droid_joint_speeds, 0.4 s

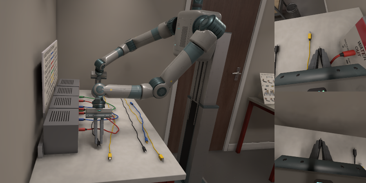R joints 52 46 -83 76 43 -82 130, 600 -521 59, 1 -50 -87, -100 -1 0, 14. L joints 30 -6 8 63 -39 -90 86, 653 343 32, 0 50 -87, 100 1 0, 14. Torso joints 917. Base. Camera 754 1286 598, -26 -92 -29, -96 24 11

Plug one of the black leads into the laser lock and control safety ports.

[0.18, 0.15, -0.08, 0.42, -0.01, -0.08, -0.20, 1.00, -0.12, 0.03, -0.20, 0.75, 0.12, -0.35, -0.69, 1.00, -0.001, 0.000, 0.000, 0.000]
